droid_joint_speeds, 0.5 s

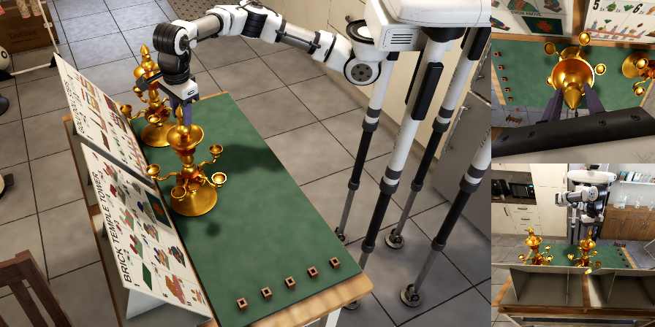R joints 15 107 -78 76 -76 105 23, 756 242 345, 0 0 -100, 67 -74 0, 39. Torso joints 671. Base. Camera 577 1128 1058, 1 -71 -71, -100 -1 -1

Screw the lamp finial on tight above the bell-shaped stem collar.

[-0.01, -0.01, 0.01, -0.01, -0.01, 0.01, -1.95, 0.65, -0.002, 0.000, 0.000, 0.000]
